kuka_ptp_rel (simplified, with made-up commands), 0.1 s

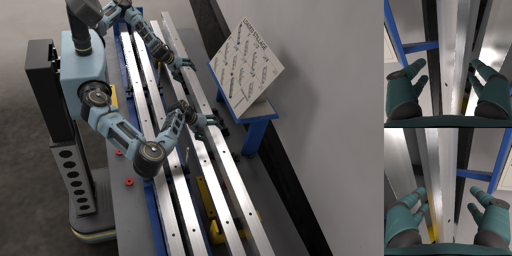R joints 74 62 -91 124 32 -65 75, 535 -209 236, 70 0 -71, 71 1 70, 80, tips 18 -48 131, 19 48 131, -19 48 131, -19 -48 131. L joints 100 59 -120 124 34 -60 88, 531 215 234, 70 2 -72, -72 0 -70, 82, tips 18 51 131, 19 -48 131, -19 -48 131, -19 52 130. Torso joints 739. Base. Camera 136 -1065 1265, 23 64 -74, 96 -25 8

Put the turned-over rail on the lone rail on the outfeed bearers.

R: PTP_REL {A1 0.37, A2 -0.15, A3 0.58, A4 -0.56, A5 2.20, A6 -0.66, A7 -0.99}
R: GRIP(80.0)
L: PTP_REL {A1 0.38, A2 -0.24, A3 0.48, A4 -0.54, A5 2.48, A6 -0.62, A7 -1.39}
L: GRIP(80.8)
